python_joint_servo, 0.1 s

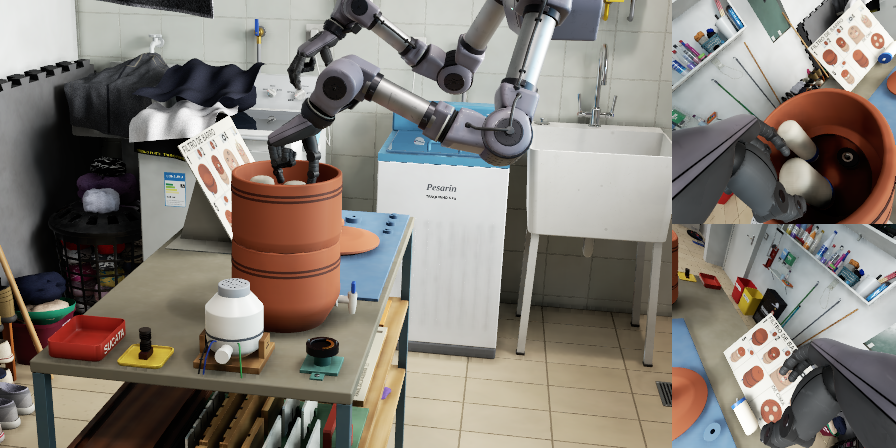R joints 17 27 112 38 -90 -7, 531 -349 385, 0 0 -100, 94 35 0, 66, tips 15 6 125, 24 87 126, 5 87 126, -11 40 66, -27 38 59. L joints 10 26 107 37 -80 -14, 513 350 307, -1 0 -100, -92 39 1, 36, tips 16 -10 125, 23 -78 126, 5 -43 67, -12 -42 59, -28 -39 53. Torso joints 743. Base. Camera 344 2094 754, 5 -96 -29, -100 -5 2
right.servo_j([0.304, 0.472, 1.951, 0.658, -1.566, -0.116])
right.gripper.move(0.066)
right.move_thumb(0.015, 0.006, 0.125)
right.move_index(0.024, 0.087, 0.126)
right.move_middle(0.005, 0.087, 0.126)
right.move_ring(-0.011, 0.040, 0.066)
right.move_little(-0.027, 0.038, 0.059)
left.servo_j([0.170, 0.446, 1.871, 0.654, -1.392, -0.239])
left.gripper.move(0.036)
left.move_thumb(0.016, -0.010, 0.125)
left.move_index(0.023, -0.078, 0.126)
left.move_middle(0.005, -0.043, 0.067)
left.move_ring(-0.012, -0.042, 0.059)
left.move_little(-0.028, -0.039, 0.053)
torso.move(0.743)
base.move(0.000, 0.000, 0.000)

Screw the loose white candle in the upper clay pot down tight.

right.servo_j([0.305, 0.471, 1.951, 0.657, -1.566, -0.117])
right.move_middle(0.005, 0.088, 0.126)
right.move_little(-0.027, 0.037, 0.059)
left.servo_j([0.139, 0.271, 1.916, 0.191, -1.408, 0.167])
left.gripper.move(0.035)
left.move_thumb(0.015, -0.012, 0.125)
left.move_index(0.024, -0.079, 0.125)
left.move_middle(0.005, -0.043, 0.073)
left.move_ring(-0.012, -0.041, 0.065)
left.move_little(-0.028, -0.038, 0.057)
